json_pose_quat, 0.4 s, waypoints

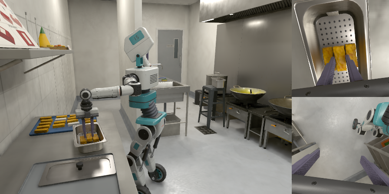R 233 -452 423, 0 0 -100, 0 100 0, 128. L 72 703 50, 0 0 -100, -69 -72 0, 32. Base. Camera -719 1567 555, 41 -88 -23, -91 -42 -1
{"right": {"position": [0.233, -0.452, 0.423], "rotation": [0.000, 0.000, 1.000, 0.000], "gripper": 0.128}, "left": {"position": [0.072, 0.703, 0.050], "rotation": [0.001, 0.928, -0.372, 0.000], "gripper": 0.032}, "base": [0.000, 0.000, 0.000]}

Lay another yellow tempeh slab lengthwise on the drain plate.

{"left": {"position": [0.072, 0.703, 0.046], "rotation": [0.001, 0.928, -0.372, 0.001], "gripper": 0.036}}
